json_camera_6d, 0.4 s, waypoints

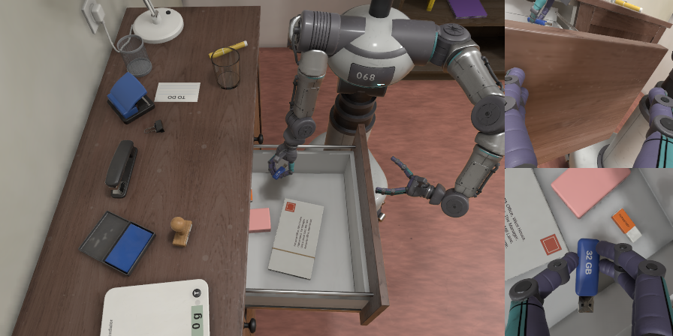R 70 14 1052, -28 73 62, -83 -51 21, 12, tips 0 -12 95, 8 10 96, -8 11 96. L 353 18 1004, -84 -39 37, 49 -83 26, 83, tips 0 50 96, 8 -49 97, -8 -49 97. Camera 1054, -5 -53 -85
{"right": {"position": [0.070, 0.014, 1.052], "rotation": [-0.472, 0.460, -0.752, -0.835, -0.508, 0.214], "gripper": 0.012, "thumb": [0.000, -0.012, 0.095], "index": [0.008, 0.010, 0.096], "middle": [-0.008, 0.011, 0.096]}, "left": {"position": [0.353, 0.018, 1.004], "rotation": [-0.209, -0.401, -0.892, 0.493, -0.831, 0.258], "gripper": 0.083, "thumb": [0.000, 0.050, 0.096], "index": [0.008, -0.049, 0.097], "middle": [-0.008, -0.049, 0.097]}}

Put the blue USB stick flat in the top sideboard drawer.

{"right": {"position": [0.051, 0.069, 1.126], "rotation": [-0.588, 0.391, -0.708, -0.739, -0.615, 0.274], "gripper": 0.000, "thumb": [0.000, -0.005, 0.093], "index": [0.008, 0.005, 0.094], "middle": [-0.008, 0.003, 0.093]}, "left": {"position": [0.353, 0.018, 1.004], "rotation": [-0.209, -0.401, -0.892, 0.494, -0.830, 0.258], "gripper": 0.083, "thumb": [0.000, 0.050, 0.096], "index": [0.008, -0.049, 0.097], "middle": [-0.008, -0.049, 0.097]}}
